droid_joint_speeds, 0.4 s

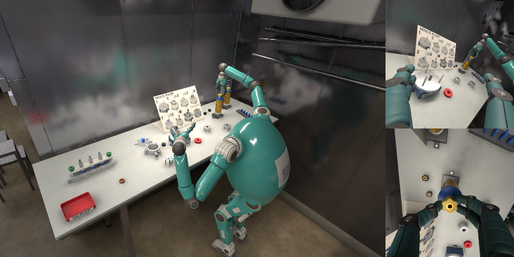R joints 114 82 -69 72 100 -110 -163, 535 -420 216, 0 0 -100, -100 -3 0, 22, tips 0 -20 145, 12 19 146, -12 19 147. L joints 20 41 46 142 -76 68 -79, 376 235 238, 60 -80 -7, -71 -57 41, 126, tips 0 75 145, 12 -74 147, -12 -74 147. Torso joints 423. Base. Camera -387 1095 960, 53 -66 -53, -77 -64 4

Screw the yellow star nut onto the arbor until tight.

[-0.05, 0.03, 0.01, 0.05, 0.02, 0.05, 0.01, 0.94, 0.000, 0.000, 0.000, 0.000, 0.000, 0.000, 0.000, 0.000, 0.000, 0.00, 0.00, 0.00, 0.00, 0.00, 0.00, 0.00, 0.00, 0.000, 0.000, 0.000, 0.000, 0.000, 0.000, 0.000, 0.000, 0.000, 0.000, 0.000, 0.000, 0.000]
